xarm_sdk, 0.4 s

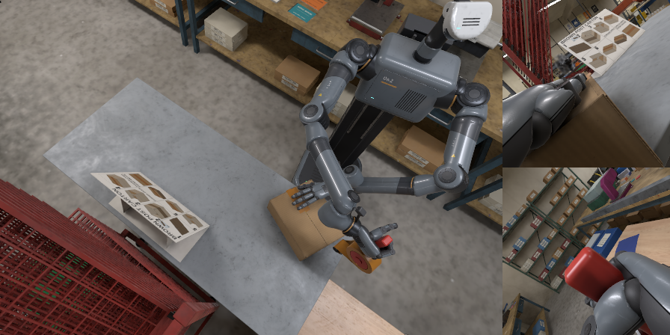R 670 134 401, -51 85 -14, 85 48 -19, 24, tips 17 -7 123, 24 34 75, 6 33 75, -12 30 72. L 505 -135 52, 33 -27 -90, -69 59 -43, 28, tips 58 -103 74, 33 -142 97, 6 -152 102, -22 -143 98. Base. Camera 1035 -256 1299, -40 -12 -91, -42 90 7
right.set_servo_cartesian([670.5, 134.3, 401.2, -125.5, -76.2, 65.6])
right.set_gripper_position(216)
right.move_thumb(17.2, -7.3, 123.3)
right.move_index(23.6, 34.0, 75.3)
right.move_middle(5.6, 33.3, 75.0)
right.move_ring(-12.1, 30.1, 72.3)
left.set_servo_cartesian([505.0, -135.2, 51.6, -154.8, 0.2, -130.2])
left.set_gripper_position(244)
left.move_thumb(57.8, -103.2, 73.5)
left.move_index(33.3, -142.1, 96.9)
left.move_middle(5.6, -152.3, 101.9)
left.move_ring(-21.8, -143.5, 98.3)
base.move(0.0, 0.0, 0.0)

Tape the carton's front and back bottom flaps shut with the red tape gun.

right.set_servo_cartesian([693.3, 134.1, 368.7, -126.6, -77.7, 61.2])
right.move_thumb(17.4, -7.3, 122.9)
right.move_index(23.6, 34.7, 72.5)
right.move_middle(5.6, 34.2, 71.7)
right.move_ring(-12.0, 30.8, 68.5)
left.set_servo_cartesian([503.3, -135.3, 42.4, -156.8, 0.0, -130.7])
left.set_gripper_position(111)
left.move_index(32.3, -137.8, 101.4)
left.move_middle(5.6, -145.1, 109.8)
left.move_ring(-21.8, -142.6, 98.7)
